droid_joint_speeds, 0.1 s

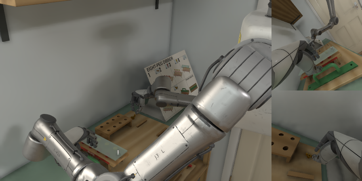R joints 6 21 -22 100 -9 -61 56, 616 -289 58, 21 8 -98, 92 -35 17, 4, tips 16 35 133, 17 64 135, 7 47 80, -11 44 71. L joints 29 27 -16 79 99 -86 -78, 582 136 109, -8 -49 -87, 14 86 -50, 29, tips 15 -28 134, 25 -74 135, 7 -74 135, -11 -75 131. Torso joints 901. Camera 44 778 759, 42 -79 -44, -88 -48 2

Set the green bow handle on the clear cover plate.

[0.00, 0.00, 0.00, 0.00, 0.00, 0.00, 0.00, 0.93, 0.000, 0.000, 0.000, 0.000, 0.000, 0.000, 0.000, 0.000, 0.000, 0.000, 0.000, 0.000, 0.01, 0.00, 0.00, -0.03, 0.00, -0.01, -0.01, 0.71, 0.000, 0.000, 0.000, 0.000, 0.000, 0.000, 0.000, 0.000, 0.000, 0.000, 0.000, 0.000, 0.000]
